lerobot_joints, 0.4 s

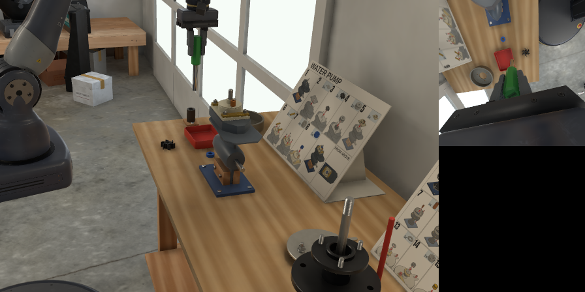R joints -6 38 58 0 85 102, 585 58 313, -1 0 -100, -100 9 1, 25. Torso joints 501. Base. Camera -101 -1210 700, 47 77 -43, 86 -51 4
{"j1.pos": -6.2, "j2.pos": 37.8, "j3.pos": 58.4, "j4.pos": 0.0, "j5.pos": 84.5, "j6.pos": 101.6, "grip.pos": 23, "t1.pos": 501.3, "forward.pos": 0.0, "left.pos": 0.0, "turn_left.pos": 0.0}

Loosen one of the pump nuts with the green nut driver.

{"j1.pos": 5.7, "j2.pos": 32.0, "j3.pos": 60.3, "j4.pos": -0.3, "j5.pos": 88.4, "j6.pos": 121.6, "grip.pos": 0, "t1.pos": 501.3, "forward.pos": 0.1, "left.pos": -0.2, "turn_left.pos": 0.0}
